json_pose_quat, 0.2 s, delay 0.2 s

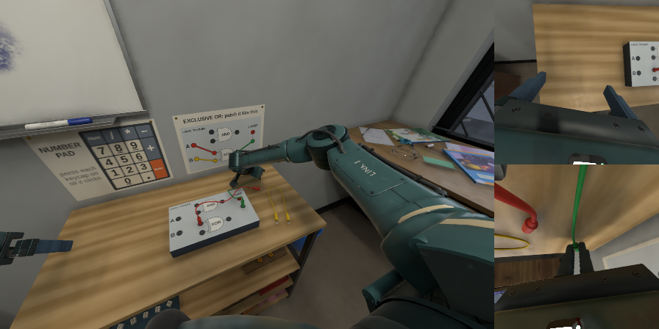R 639 -311 811, 37 -59 -71, 85 52 1, 11. L 431 296 960, 48 -13 -87, -27 -96 0, 110. Base. Camera 111 -34 1288, 75 -32 -58, -39 -92 0
{"right": {"position": [0.639, -0.311, 0.811], "rotation": [0.333, 0.455, 0.806, -0.179], "gripper": 0.011}, "left": {"position": [0.431, 0.296, 0.960], "rotation": [0.033, 0.958, -0.131, 0.254], "gripper": 0.110}, "base": [0.000, 0.000, 0.000]}

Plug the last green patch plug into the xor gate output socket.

{"right": {"position": [0.619, -0.293, 0.861], "rotation": [0.354, 0.567, 0.739, -0.085], "gripper": 0.000}}
